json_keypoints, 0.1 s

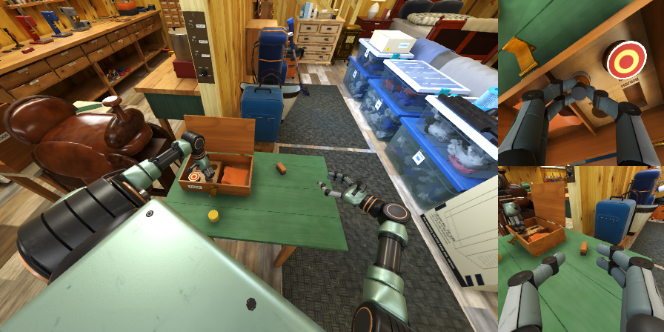R 619 9 197, 33 91 -26, 94 -34 -1, 46, tips 0 -32 145, 12 30 146, -12 31 147. L 412 513 74, 4 -4 -100, 11 99 -4, 10, tips 0 14 144, 12 -14 145, -12 -12 145. Base. Camera 112 50 757, 53 36 -77, 57 -82 0
{"right": {"points": [579.7, -100.3, 228.0, 588.0, 19.9, 197.1, 649.8, -2.4, 196.6], "thumb": [0.0, -32.2, 145.4], "index": [11.5, 30.3, 146.5], "middle": [-11.5, 31.0, 146.8]}, "left": {"points": [407.7, 517.7, 193.9, 413.8, 527.6, 73.5, 410.5, 497.7, 74.6], "thumb": [0.0, 14.0, 143.8], "index": [11.5, -14.2, 145.5], "middle": [-11.5, -12.1, 145.1]}, "base": [0.0, 0.0, 0.000]}

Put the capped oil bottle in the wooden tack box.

{"right": {"points": [579.8, -100.2, 228.0, 587.8, 20.1, 197.1, 650.2, -2.5, 196.7], "thumb": [0.0, -33.0, 145.2], "index": [11.5, 31.0, 146.7], "middle": [-11.5, 30.8, 146.9]}, "left": {"points": [408.1, 517.3, 193.6, 413.9, 522.3, 73.4, 411.7, 502.5, 74.1], "thumb": [0.0, -0.4, 137.3], "index": [11.5, 0.3, 139.0], "middle": [-11.5, -2.2, 141.2]}, "base": [-0.2, 0.1, 0.000]}
